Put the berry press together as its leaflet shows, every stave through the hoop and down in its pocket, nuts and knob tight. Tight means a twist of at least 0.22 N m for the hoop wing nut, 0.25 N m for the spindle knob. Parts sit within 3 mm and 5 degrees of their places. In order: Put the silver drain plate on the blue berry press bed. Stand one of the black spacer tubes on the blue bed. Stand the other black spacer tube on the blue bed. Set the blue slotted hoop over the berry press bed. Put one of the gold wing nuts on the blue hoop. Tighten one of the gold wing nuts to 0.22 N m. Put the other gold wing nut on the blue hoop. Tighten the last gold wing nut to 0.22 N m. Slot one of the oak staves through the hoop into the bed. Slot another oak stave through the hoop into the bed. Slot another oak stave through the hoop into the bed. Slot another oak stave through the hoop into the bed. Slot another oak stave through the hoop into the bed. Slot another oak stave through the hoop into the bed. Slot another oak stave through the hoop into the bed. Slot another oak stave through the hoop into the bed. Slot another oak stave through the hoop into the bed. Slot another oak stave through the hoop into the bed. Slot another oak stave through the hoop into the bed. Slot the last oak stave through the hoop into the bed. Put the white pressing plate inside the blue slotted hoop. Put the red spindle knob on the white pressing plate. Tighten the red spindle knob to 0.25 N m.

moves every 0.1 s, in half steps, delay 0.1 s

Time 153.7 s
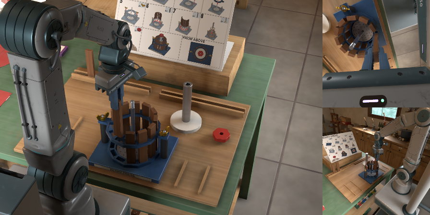C542 R471737515500600501443501418011e441631446

hold
R500502500
R502512500
R502524498502502502500
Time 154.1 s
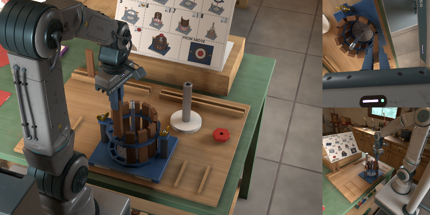C542 R471737515500600501443501418011e441631446

R502526498
R500526498
R500532500
R500546500
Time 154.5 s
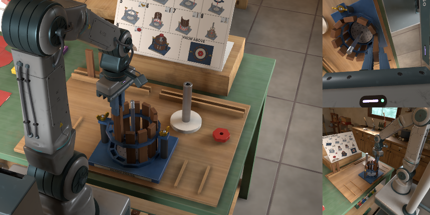C542 R471743515499600501443501418011e443631449

R500564500
R500576500
R500570500
R500556502
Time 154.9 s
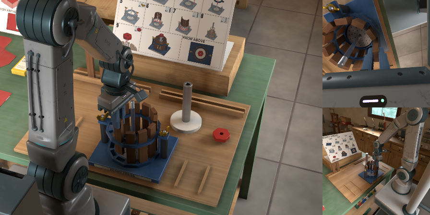C542 R471758515499600501443500418011e448633461

R498542500
R500534500
R500520500
hold
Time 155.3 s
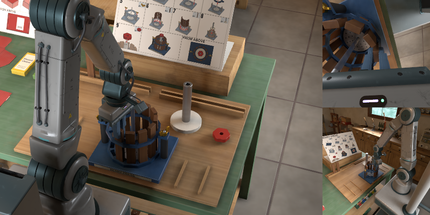C542 R471765515499600501443501418011e451634467

hold
R500502500500500500515
hold
hold
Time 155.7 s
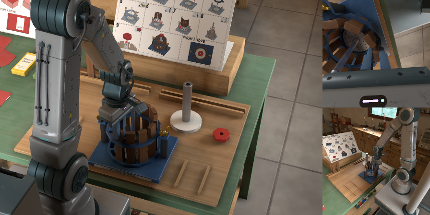C542 R471765515500600501443501418026e451634468

hold
R500494500
R500476500
R500456502
